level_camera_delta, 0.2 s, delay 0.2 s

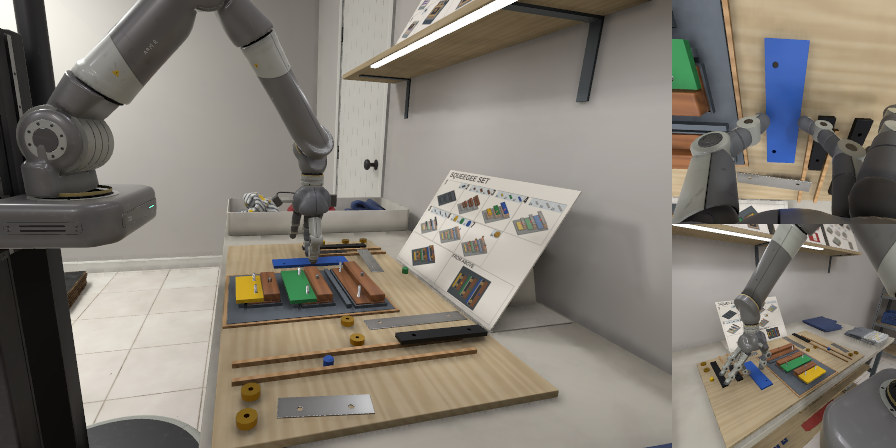R -56 294 921, 0 100 0, -26 0 97, 38, tips 0 -32 176, 30 125 157, 0 29 178, -30 125 157. Base. Camera 341, 1 23 97, 100 -4 0

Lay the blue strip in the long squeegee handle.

R500506500500500500495t500504500i500500500m500496500r500500500 B500500500
